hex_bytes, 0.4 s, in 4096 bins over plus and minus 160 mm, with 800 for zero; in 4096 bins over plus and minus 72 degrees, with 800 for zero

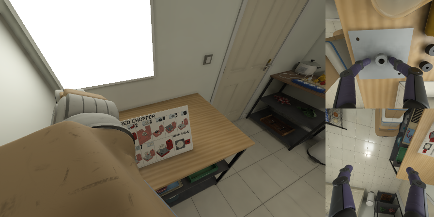R 410 161 11, 0 100 0, -54 0 84, 126, tips 0 -74 146, 0 74 147. L -251 700 198, 1 100 0, -37 0 93, 44, tips 0 30 146, 0 -30 147. Base. Head 57 40. Camera 721, 0 65 76, 100 0 0

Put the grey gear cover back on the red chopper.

800800800800800800000800800800800800800804805802800800800BC78007B880380083F801800800800800800
